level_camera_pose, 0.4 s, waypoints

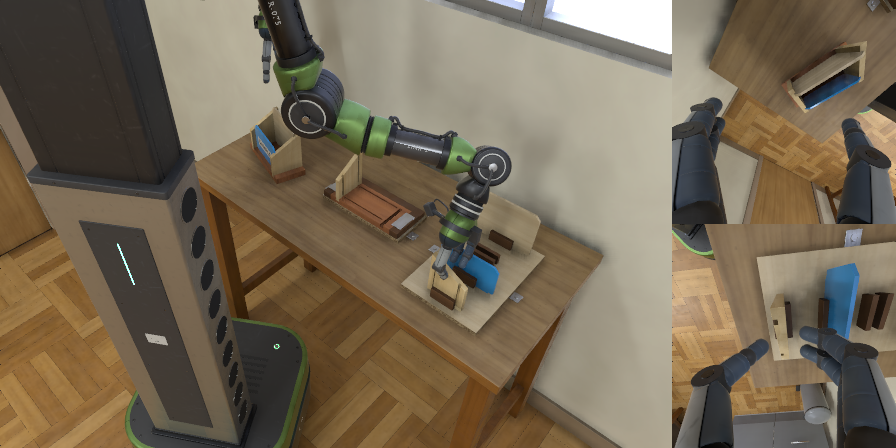R 229 848 763, 1 100 1, 69 -1 73, 33, tips 0 -25 145, 12 25 146, -12 25 146. L -180 714 1394, 0 100 0, -19 0 -98, 126, tips 0 75 145, 12 -74 147, -12 -74 147. Base. Camera 968, -1 69 73, 100 1 0
R557712441501600501569499573033t500500500i500500500m500500500 L455678599500600500481500402126t500500500i500500500m500500500 B500500500

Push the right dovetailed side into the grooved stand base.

R557722441502600503568497573022t500506500i500493500m500493500 L455678598
